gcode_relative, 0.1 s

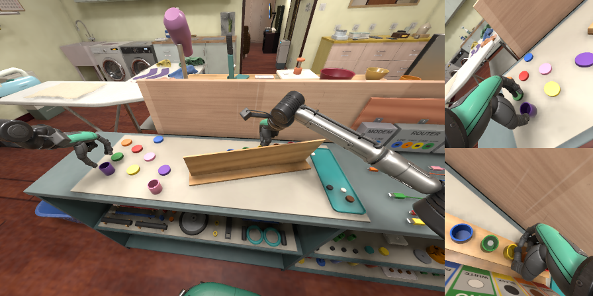R 606 -39 79, -8 -1 -100, 98 16 -8, 5, tips 18 32 106, 19 60 108, 6 45 63, -10 42 56, -22 41 51. L 429 529 91, 0 1 -100, -100 0 0, 47, tips 15 -16 124, 24 -78 126, 6 -77 125, -10 -41 66, -22 -39 59. Base. Head 12 34. Camera 159 18 464, 71 17 -68, 20 -98 -3

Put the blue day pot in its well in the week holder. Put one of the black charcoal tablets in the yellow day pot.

T1 G91 G1 X0.0 Y0.0 Z0.0 A0.0 B0.0 C0.0 S0.0
T2 G91 G1 X-0.5 Y1.2 Z-0.3 A0.0 B0.0 C0.0 S47.4
